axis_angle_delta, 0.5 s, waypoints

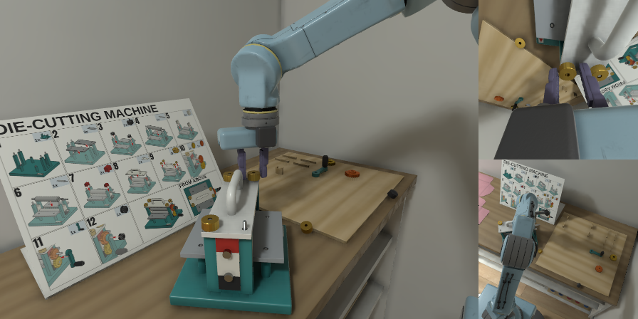R 527 71 147, 0 0 -100, 58 81 0, 30. Base. Camera 227 464 336, 64 -70 -32, -75 -66 -3

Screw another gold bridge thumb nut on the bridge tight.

position: -0.2 0.8 -0.1; rotation: 0.00 0.00 -1.00 41.3; gripper: 1.9
base: 0.0 0.0 0.0
